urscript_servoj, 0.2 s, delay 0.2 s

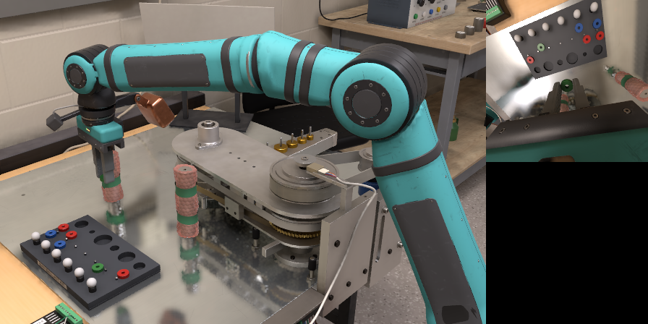R joints 42 21 78 0 80 112, 658 -542 186, 0 0 -100, 43 -90 0, 23. Base. Camera 638 534 730, -22 -87 -45, -97 25 0
servoj([0.7382, 0.3649, 1.3697, 0.0056, 1.4028, 1.9561])
rq_move(203)
set_base([0.000, 0.000, 0.0000])

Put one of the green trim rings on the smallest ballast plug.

servoj([0.8795, 0.3113, 1.3596, 0.0025, 1.4683, 1.8157])
rq_move(254)
set_base([0.000, 0.000, 0.0004])
